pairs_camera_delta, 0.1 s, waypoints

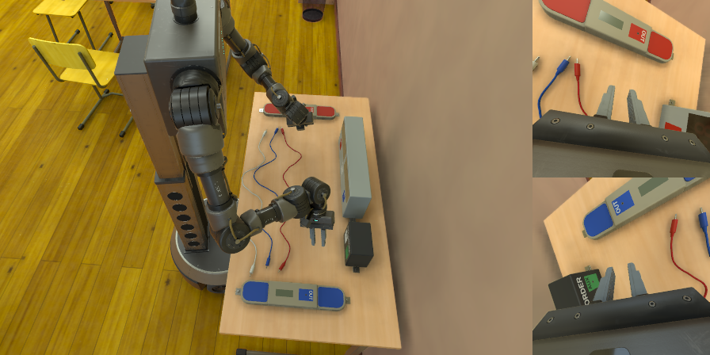R 184 226 1230, 11 89 44, -94 -5 33, 24. L 163 -241 1584, 21 7 98, 98 -8 -20, 24. Base. Camera 1248, 0 -58 -81

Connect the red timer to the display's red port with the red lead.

R: position x=-45 y=+26 z=+18 rotation rx=+0.5 ry=-0.1 rz=+10.5 | L: position x=-33 y=+11 z=+23 rotation rx=+0.6 ry=-8.3 rz=-2.0 | base forward=+0 left=+0 turn_left=+0.0
